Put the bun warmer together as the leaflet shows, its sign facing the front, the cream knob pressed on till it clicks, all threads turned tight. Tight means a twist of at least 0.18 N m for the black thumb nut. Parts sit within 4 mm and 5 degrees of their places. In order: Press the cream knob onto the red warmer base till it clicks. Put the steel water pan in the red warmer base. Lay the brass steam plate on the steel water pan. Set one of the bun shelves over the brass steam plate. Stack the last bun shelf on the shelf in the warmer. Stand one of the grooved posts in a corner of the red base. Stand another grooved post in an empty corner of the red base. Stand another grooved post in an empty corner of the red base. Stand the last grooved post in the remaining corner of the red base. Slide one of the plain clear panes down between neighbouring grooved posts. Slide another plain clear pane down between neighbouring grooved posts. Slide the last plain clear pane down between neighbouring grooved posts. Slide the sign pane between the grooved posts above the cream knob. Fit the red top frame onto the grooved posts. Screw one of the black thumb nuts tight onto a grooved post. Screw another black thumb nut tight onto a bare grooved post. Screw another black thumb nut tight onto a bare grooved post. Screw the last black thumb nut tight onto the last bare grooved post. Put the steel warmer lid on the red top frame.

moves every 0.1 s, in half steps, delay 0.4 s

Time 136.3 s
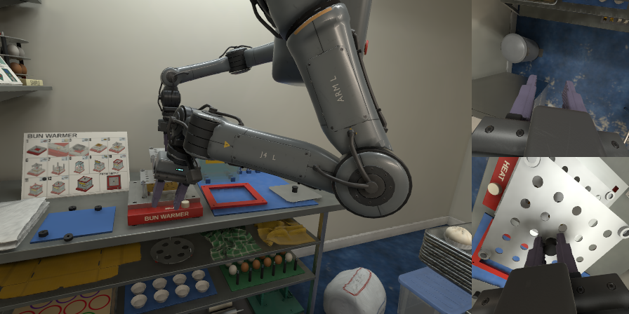C514 R430564509500600498409500541021e497468526 L458570395469594513590525537042e549529341

hold
hold
R501504502
R499508503
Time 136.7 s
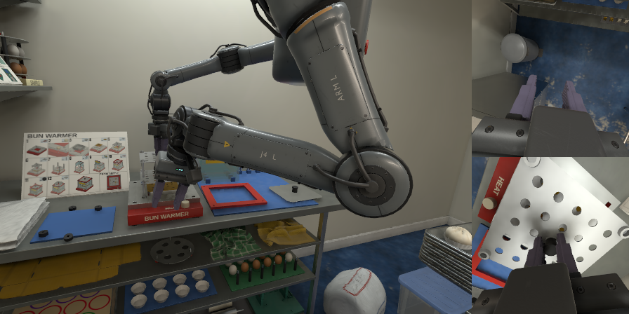C514 R424567506499600499408500540021e492470518 L458570395469594513590525537042e549529341

R499510503
R498510501
R499510503
R498510501
R500510500
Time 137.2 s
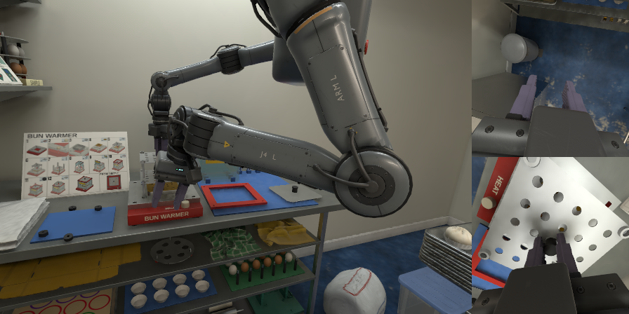C514 R424568506499600498408500540021e492470517 L458570395469594513590525537042e549529341

R500510500
R500510500
R500508500
hold
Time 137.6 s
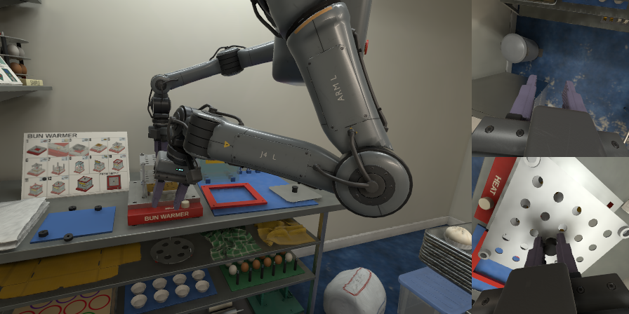C514 R424571506499600499408500540021e491472516 L458570395469594513590525537042e549529341

R500498500
hold
hold
hold
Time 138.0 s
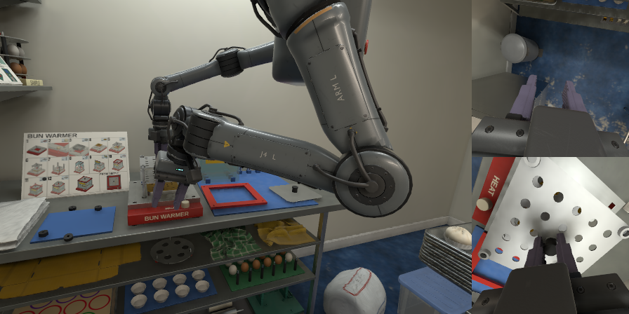C514 R424572506499600499408500540021e491473515 L458570395469594513590525537042e549529341

hold
hold
R500500500500500500521
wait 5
R501496502500500500496
R503474507
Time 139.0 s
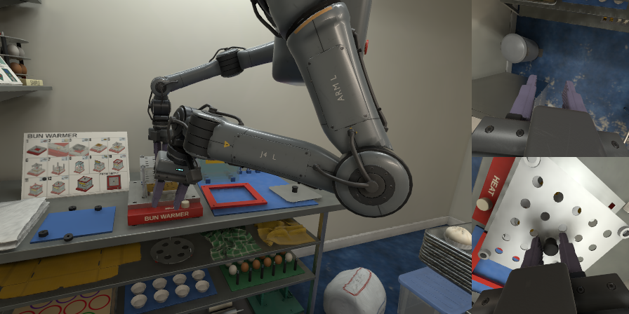C514 R424572506499600498408500540035e491473515 L458570395469594513590525537042e549529341

R507452519
R522456552
R537474580
R543486592
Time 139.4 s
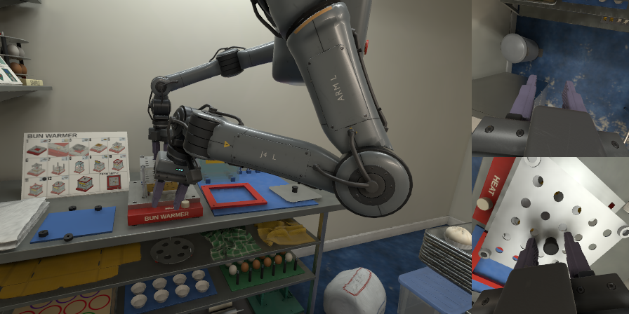C514 R424571507499600499408500540042e491473516 L458570395469594513590525537042e549529341

R541488587
R531492567
R520496543
R509498520
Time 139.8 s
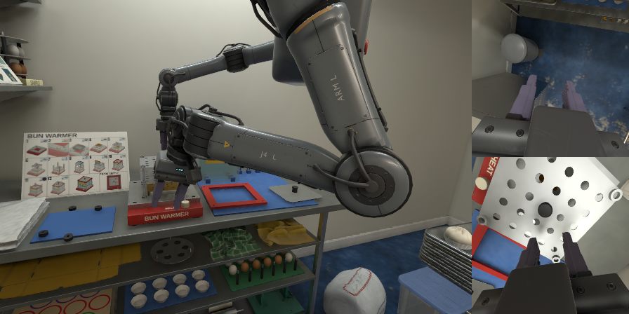C514 R430563520499600499408500540038e497467527 L458570395469594514590525537042e549529342

R503500505
hold
hold
B500500501
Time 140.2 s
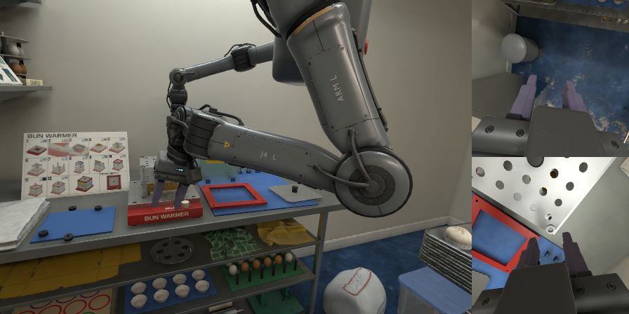C514 R436562533499600498408500540038e504466536 L458570395469594513590525537042e549529341

B500500508
B500500520
B500500535
B500500548
B500500558
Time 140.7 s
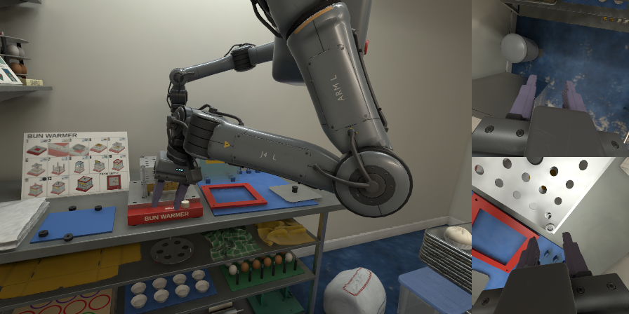C514 R436562532499600499408500540038e505466536 L458570395469594513590525537042e549529341

B500500565
B500500570
B500500572
B500500570
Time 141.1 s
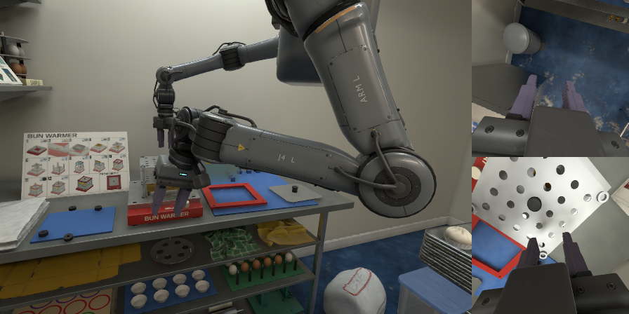C514 R423562518500600498404500529038e493466531 L461570384467594510585525547042e557529342

B500500565
B500500557
B500500546
B500500534
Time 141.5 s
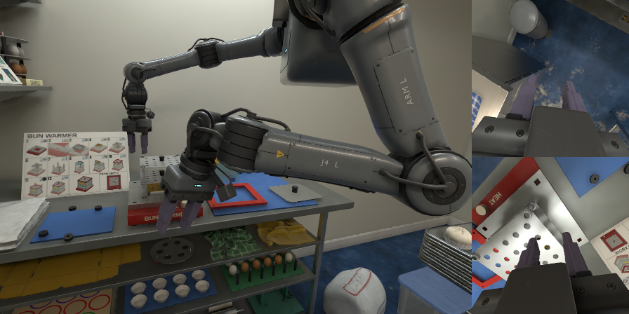C514 R404562488500600498400500507038e470466516 L470570366466594502572525565042e572529345

B500500521
hold
hold
hold
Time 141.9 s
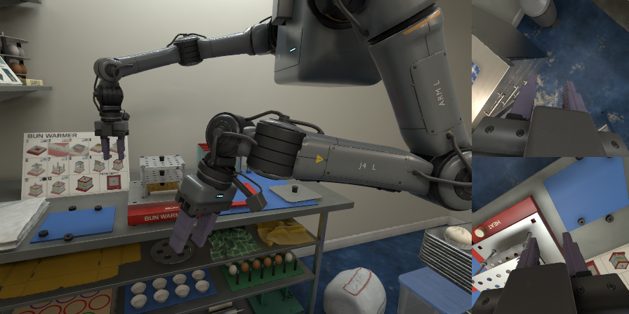C514 R394562464500600498400500491038e453466501 L480570354466594497561525575042e585529351

hold
hold
R520500528500510500500
R541498560500522500500
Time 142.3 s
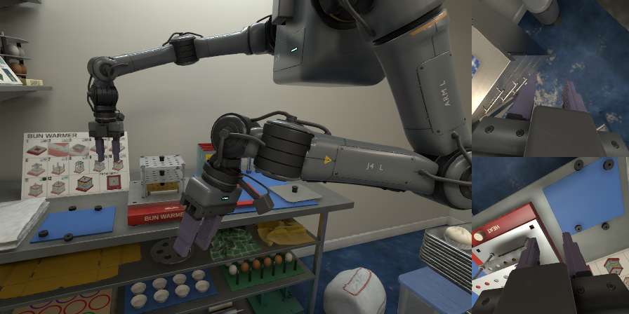C514 R393562460500600499401500489038e450466497 L481570352466594496559525577042e587529352

R560498587500534500500
R569498596500540500500
R572498601502542499500
R572496601502542499500
R572498601499542498500
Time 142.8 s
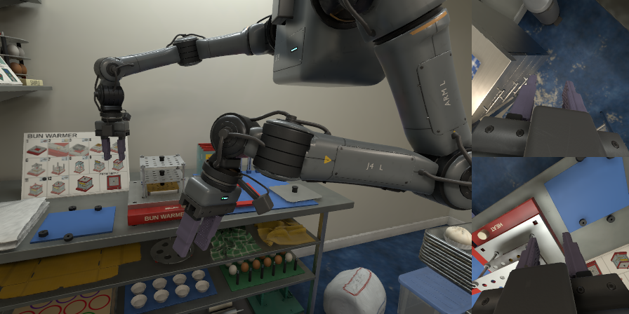C514 R397562466500600499400500497038e453465506 L481570352466594496559525577042e587529352

R574498602499542498500e582484585
R572498601500540500500
R572498601500540500500
R574498602499542498500
